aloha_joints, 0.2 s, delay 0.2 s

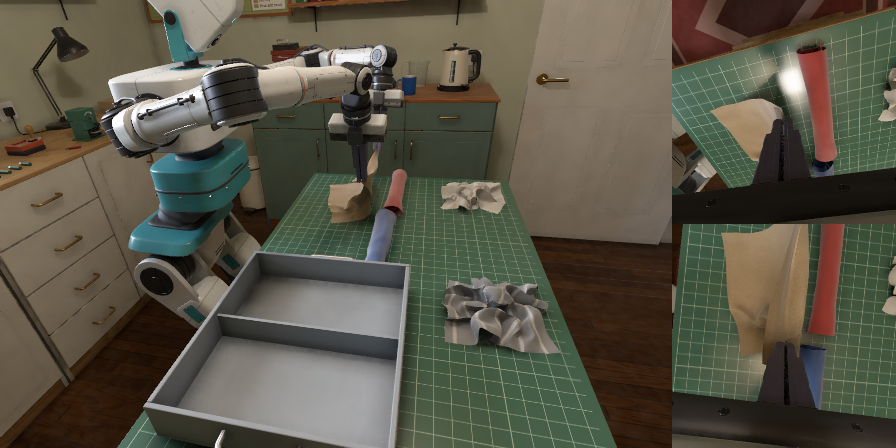R joints 107 23 -102 89 -68 70 -22, 489 -14 135, 2 27 -96, 99 -10 -1, 2. L joints 100 47 -94 83 111 -87 -62, 514 222 135, -5 -27 -96, 99 -16 0, 2. Torso joints 296. Base. Camera 589 -904 508, -17 85 -50, 98 17 -5
[1.747, 0.817, -1.636, 1.455, 1.930, -1.521, -1.090, 0.02, 1.872, 0.398, -1.786, 1.545, -1.180, 1.229, -0.389, 0.01, 0.296, 0.000, 0.000, 0.000]

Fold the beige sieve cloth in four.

[1.744, 0.811, -1.631, 1.439, 1.933, -1.536, -1.134, 0.03, 1.888, 0.408, -1.793, 1.597, -1.192, 1.209, -0.307, 0.03, 0.296, 0.000, 0.000, 0.000]
